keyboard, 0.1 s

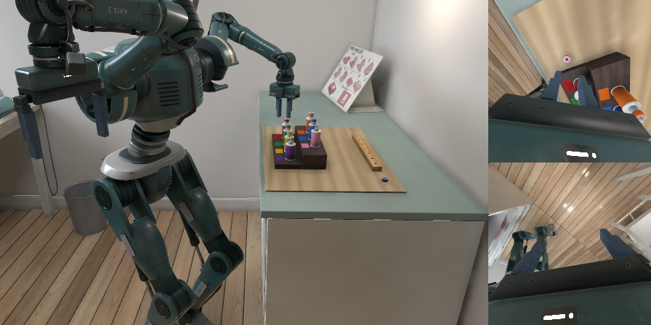R -284 229 621, 0 100 0, -59 0 -81, 110. L 155 466 1533, 0 100 0, 82 0 -58, 32. Base. Camera 568, 0 40 92, 100 0 0

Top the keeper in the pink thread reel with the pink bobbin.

L> a1 f12 w3 q3
